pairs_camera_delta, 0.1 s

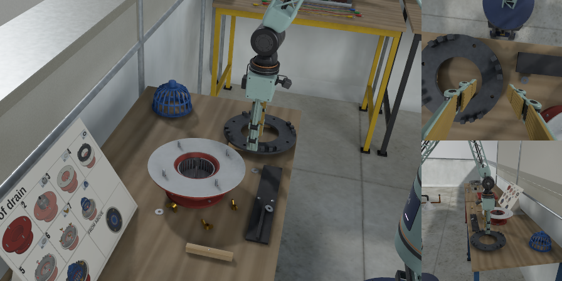R 144 -14 1605, -6 83 56, -26 53 -81, 81. Base. Camera 931, 5 -83 -55

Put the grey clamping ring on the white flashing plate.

position x=+1 y=+14 z=+8
